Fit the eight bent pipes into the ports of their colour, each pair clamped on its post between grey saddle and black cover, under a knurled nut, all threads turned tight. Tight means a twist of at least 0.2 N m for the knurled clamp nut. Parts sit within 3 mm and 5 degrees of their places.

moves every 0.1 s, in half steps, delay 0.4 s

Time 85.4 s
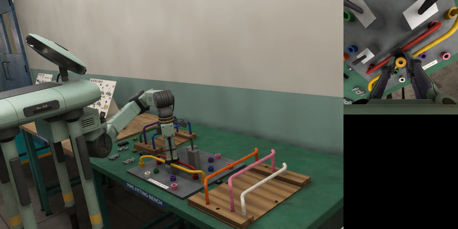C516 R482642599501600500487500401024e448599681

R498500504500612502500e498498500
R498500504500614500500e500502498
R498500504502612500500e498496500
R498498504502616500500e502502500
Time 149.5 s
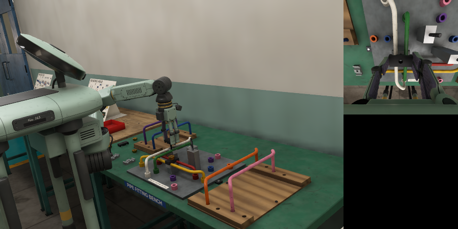C516 R481633623500600500563500422055e395586648

R500512500
R500512500
R500512500
R500512500
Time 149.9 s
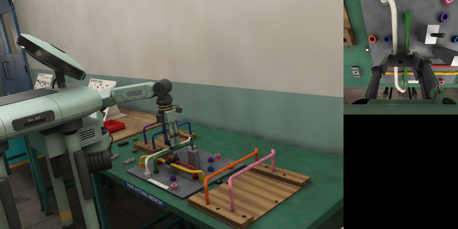C516 R481636623500600500563500422055e395587649

R500512500
R500510500
R500510500
R500510500
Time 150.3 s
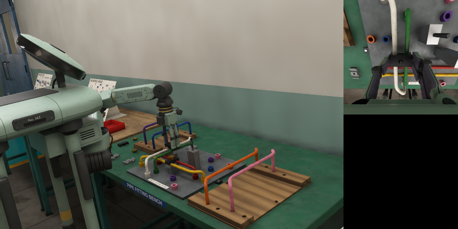C516 R481638623500600500563500422055e395588649

R500508500
hold
R500500500
hold
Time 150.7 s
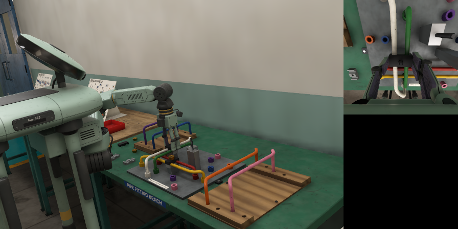C516 R481640623500600500563500422055e395589649

hold
hold
hold
hold
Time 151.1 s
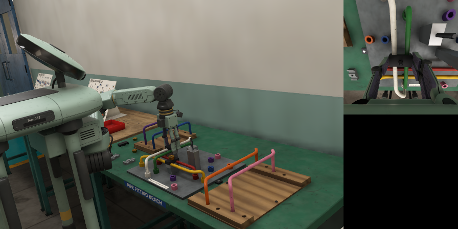C516 R481641623500600500563500422055e395589649

R500500500500500500510
hold
hold
hold
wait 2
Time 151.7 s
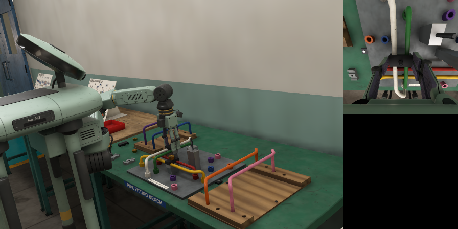C516 R481641623500600500563500422056e395589649

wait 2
R500488500
R500474500
R498454500
R498442502500504500476
R493446509500514500500
